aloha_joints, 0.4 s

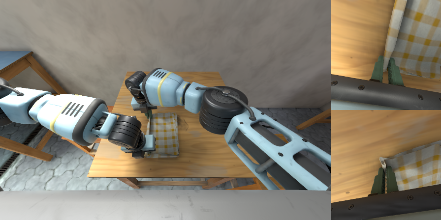R joints 111 -14 -96 45 -95 89 60, 545 83 766, -7 -12 -99, 1 -99 12, 5. L joints 120 31 -112 129 69 -67 104, 364 79 765, 8 -14 -99, 1 -99 14, 12. Torso joints 349. Base. Head 0 52. Camera 208 0 1243, 62 0 -78, 0 -100 0
[2.099, 0.543, -1.951, 2.255, 1.199, -1.164, 1.809, 0.11, 1.937, -0.253, -1.668, 0.783, -1.654, 1.554, 1.048, 0.05, 0.349, 0.000, 0.000, 0.000, -0.001, 0.902]

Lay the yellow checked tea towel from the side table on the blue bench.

[2.089, 0.538, -1.947, 2.247, 1.200, -1.153, 1.808, 0.05, 1.936, -0.260, -1.678, 0.764, -1.658, 1.566, 1.044, 0.06, 0.349, 0.000, 0.000, 0.000, -0.003, 0.900]
